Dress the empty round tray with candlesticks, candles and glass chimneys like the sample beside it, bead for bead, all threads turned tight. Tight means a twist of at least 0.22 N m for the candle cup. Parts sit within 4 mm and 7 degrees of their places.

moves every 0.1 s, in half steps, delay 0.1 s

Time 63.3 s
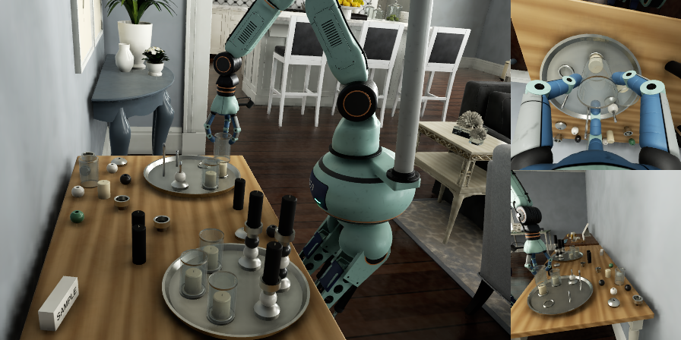C523 R483629611500600500485500401051t500469645i530517646m470517646e536499593

R499538502i479494493m522494492
R500542500
R501540498499500502500
R500532500
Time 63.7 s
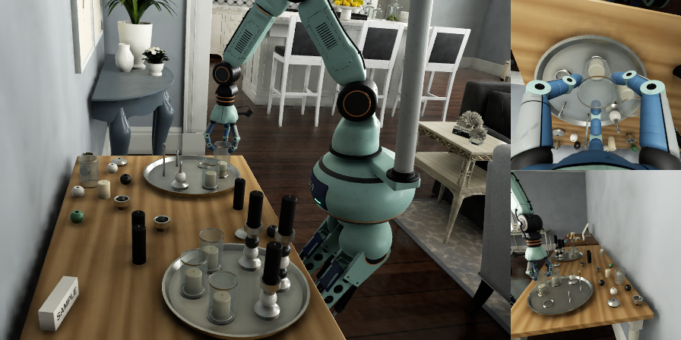C523 R483638611500600500485500401051t500469645i531518646m470518646e530503595

R500522500
R500518500
R500514500
R500512500
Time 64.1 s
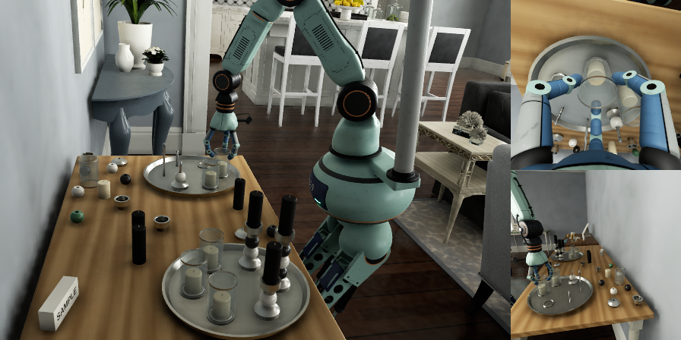C523 R483643611500600500485500401051t500469645i531518646m470518646e527506596

R500510500t500508498i479494493
R500506500
hold
hold
R500500500
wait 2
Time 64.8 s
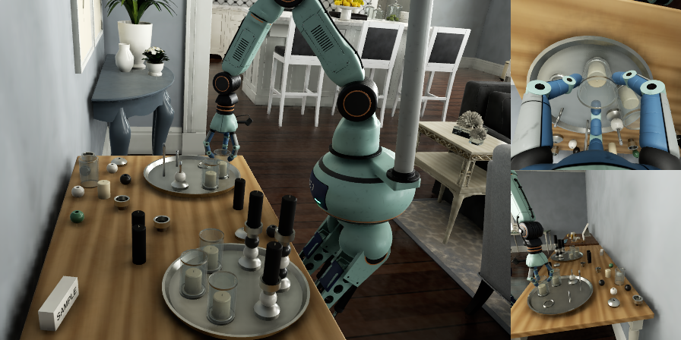C523 R483644611500600500485500401051t500469646i531518646m470518646e527506596

hold
R500500500i478495493m521494493
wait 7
Rt500506499i484494495m517494495
Rt500502499i493499498m507498498
Rt500499500i501500500m499500500
Rt500497500i502502500m498502500
Rt500495500i504503500m496503500
Rt500490500i506504500m494504500
hold
Ri502501500m497501500
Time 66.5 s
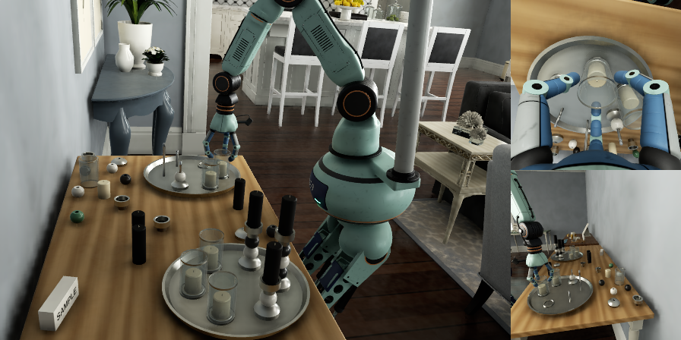C523 R483644611500600500485500401065t500461646i536521646m465521646e527506596

R500498500t500498501i500500501
R500484500
R501466496500498500500
R514452479500494500500
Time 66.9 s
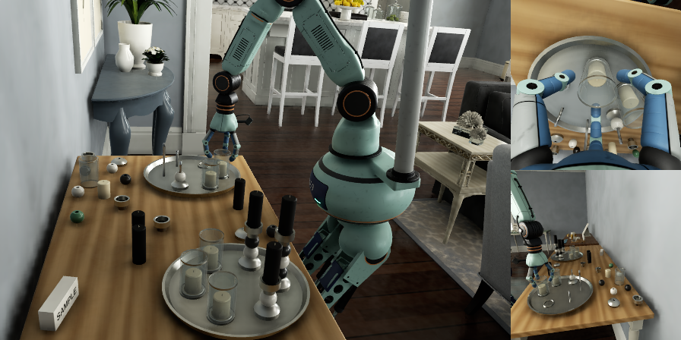C523 R483641611499600500485500401069t500457647i537521647m463521646e529504595

R530444461500488500500t500505500i496497500m504498501
R547450441500486500500i495497500
R557466425501486498500t500505500
R561478418499484498500t500504500i496498500m504497500
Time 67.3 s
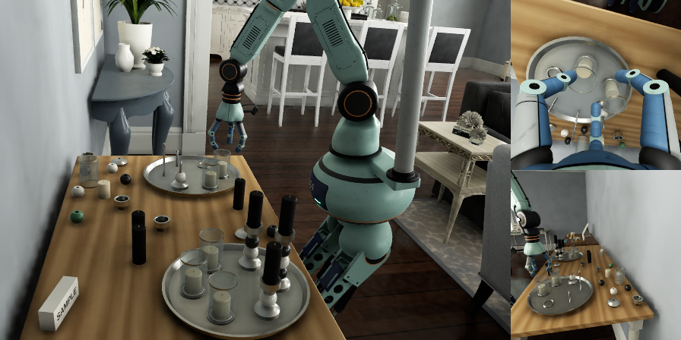C523 R491630601499600500494500400062t500461647i534519647m466520647e542495588

R564484417498484499500t500505499i494497499m506497499
R566488415498484499500t500502500i498499500m503498500
R565492413498484499500
R560498409498484499500
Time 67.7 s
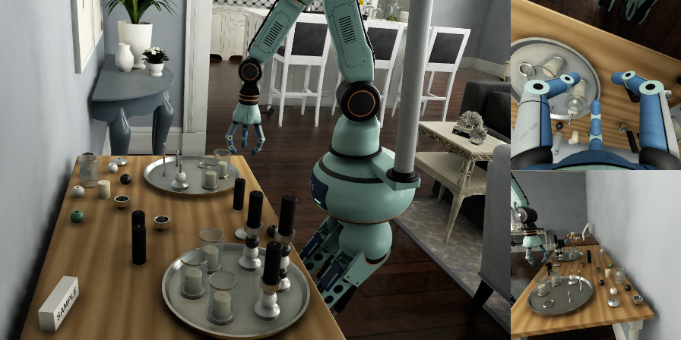C523 R505627582499600500506500400053t500465646i529517647m470517647e554490582

R554502407499484498500
R546508405499484498500
R539512401498486499500
R534516399498486499500
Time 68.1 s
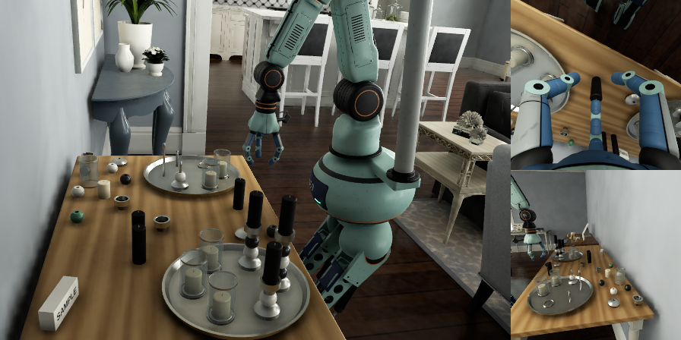C523 R516628562499600501518501402054t500465647i530517647m470517647e558489577

R528522398498484499500
R522528396498484499500
R518534397498484499500
R515544398498484499500
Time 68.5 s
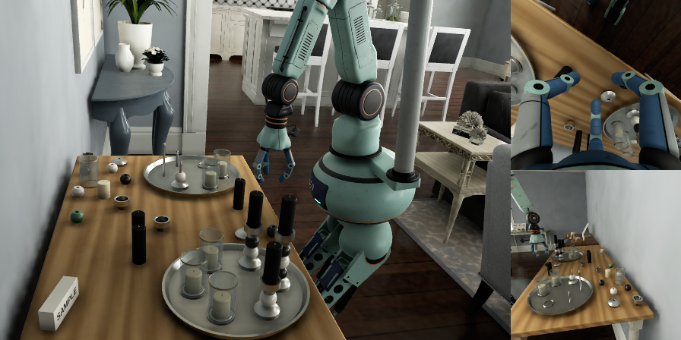C523 R522633540499600501529501404054t500465647i530517647m470517647e552493565

R513552404498484499500
R512556424498484499500
R509558446498486499500
R505550470496486499500
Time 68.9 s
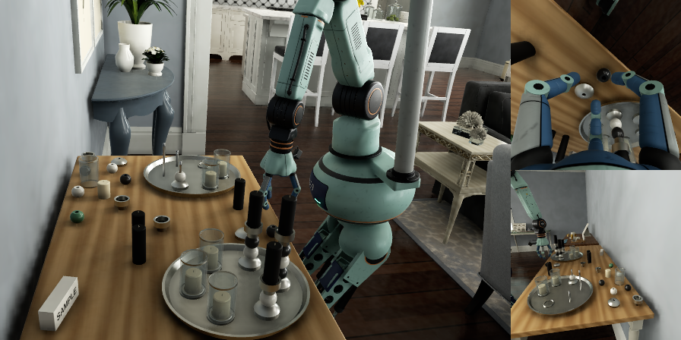C523 R526644521499600501540501409054t500465647i530517647m470517647e545502549

R502536486498484499500
R501520496
hold
hold
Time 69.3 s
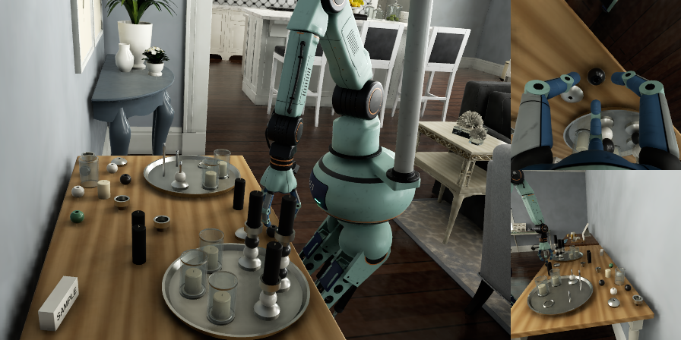C523 R526651518500600500548500412054t500465647i530517647m470517647e542506545

hold
R499510498
R499520498
R499530498499498498500
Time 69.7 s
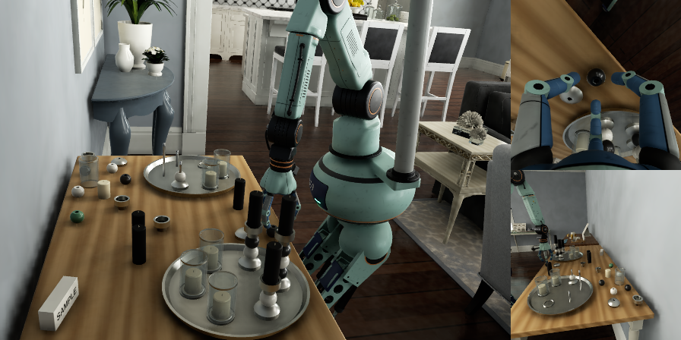C523 R526653518500600500547500412054t500465647i530517647m470517647e541508544

R499534498
R500532500500500500500
R500524500t500506500i494497500m506497500
R500514500t500513500i489494500m511494500
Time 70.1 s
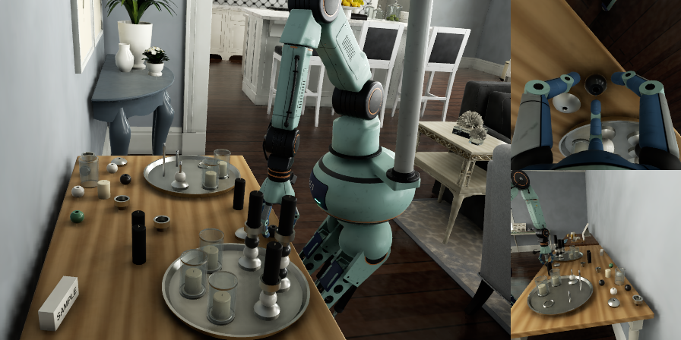C523 R526659518500600500548500412052t500466647i529517647m471517647e537513540

R500508500t500513500i489494500m511494500
Rt500513500i489493500m511493500
Rt500502499i497498499m503498499
Rt500504497i493495496m506496496
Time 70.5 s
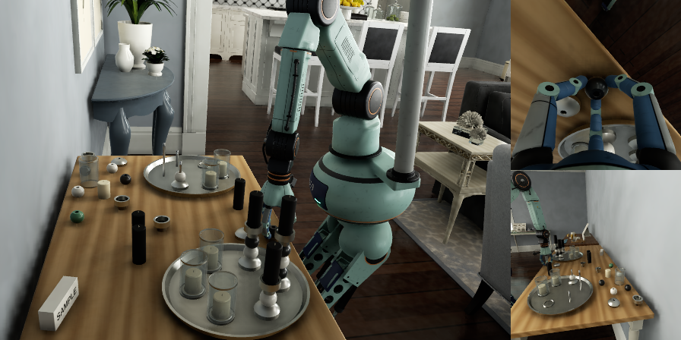C523 R526660518500600500548500412030t500477648i521513648m480512648e537513539

Rt500507495i489493493m511494493
Rt500510495i487492493m512494493
hold
R499498502m511495495
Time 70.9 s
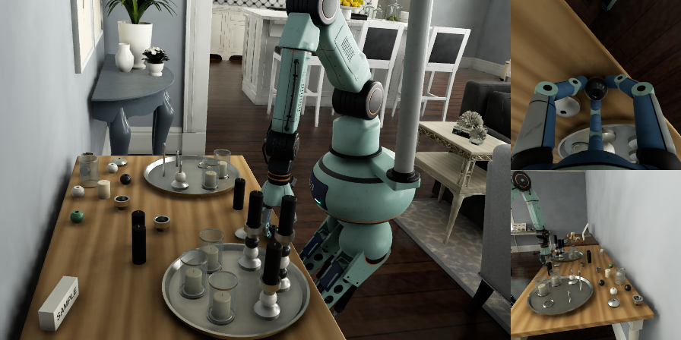C523 R526660518500600500548500412029t500477646i520512646m481510645e536513539

R499490502
R499478502500502500500
R491460508500504500500
R481446515500506500500
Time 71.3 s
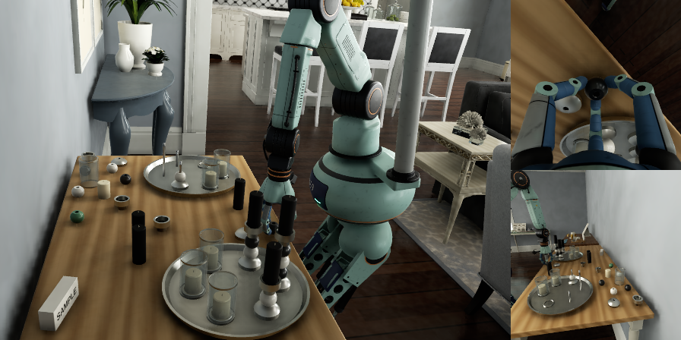C523 R525656519500600500547500412029t500477646i520512646m481510645e539510543

R462440531500508500500
R445440544500508500500
R435448552500506500500
R429456556500506500500
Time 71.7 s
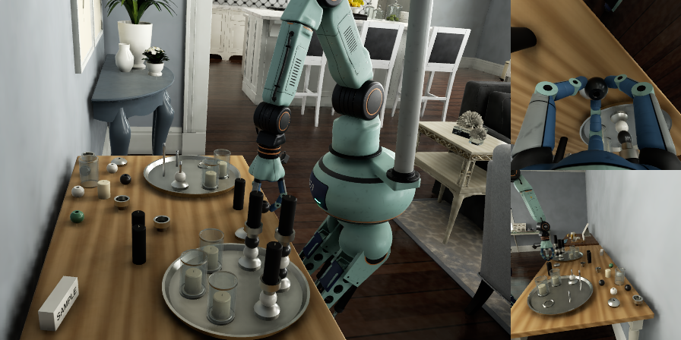C523 R514643527500600499542499409029t500477646i520512646m481510645e541502556

R424464559502508501500
R424468559502508501500
R426474560502506501500
R424476561502506501500
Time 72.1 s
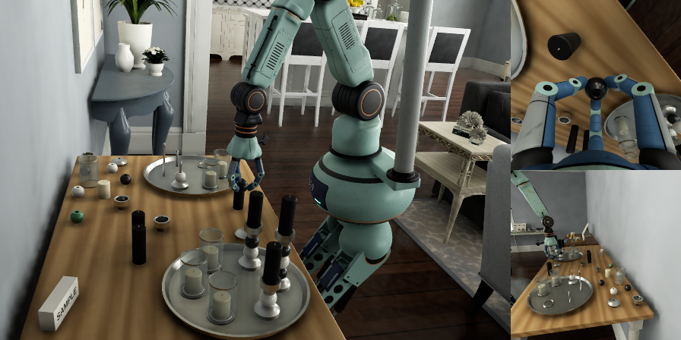C523 R498635541500600499537499407029t500477646i520512646m481510645e539500565

R422480561502506501500
R421482562502508501500
R424484561500508500500
R421484562500506500500i488491494m511496496
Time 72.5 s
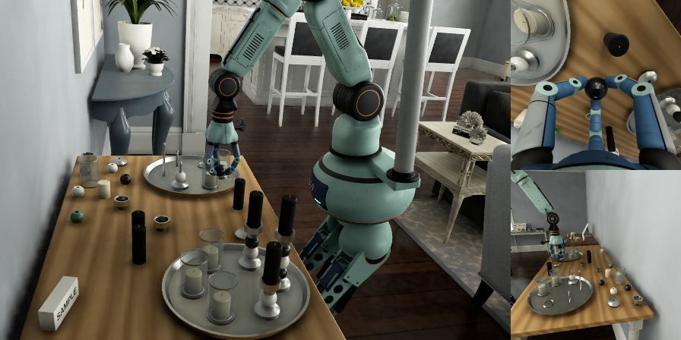C523 R481631554501600499532499405029t500477646i520512646m481511645e534501571

R421486562501506502500
R421490562501506502500
R421494562502508501500
R421496562502508501500
